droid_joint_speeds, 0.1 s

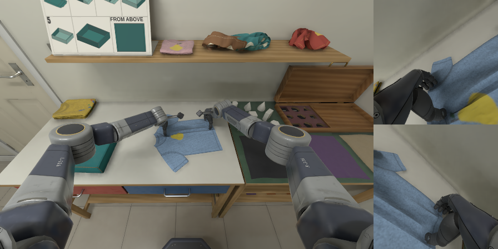R joints 10 72 -93 29 74 -36 15, 735 -129 815, 1 0 -100, 98 18 1, 63, tips 15 7 124, 21 84 125, 4 84 125, -12 85 122, -27 86 109. L joints 15 74 -103 49 49 -48 66, 689 128 816, 1 0 -100, -98 -18 -1, 64, tips 15 -7 124, 21 -86 126, 4 -85 125, -13 -85 122, -27 -86 109. Torso joints 582. Base. Head 0 46. Camera 115 0 1444, 70 0 -72, 0 -100 0

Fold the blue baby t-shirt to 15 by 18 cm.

[-0.01, 0.00, 0.01, -0.03, 0.01, 0.00, -0.02, 0.57, 0.005, 0.093, -0.010, 0.000, -0.041, 0.000, 0.000, -0.026, -0.002, 0.000, 0.000, 0.000, 0.000, 0.000, 0.000, -0.01, 0.00, 0.00, -0.02, 0.01, 0.01, -0.01, 0.58, 0.005, -0.148, -0.022, -0.005, 0.073, -0.005, 0.000, 0.039, -0.005, 0.000, 0.000, 0.000, 0.000, 0.000, 0.000, 0.000, 0.000, 0.000, 0.00, 0.00, 0.00]
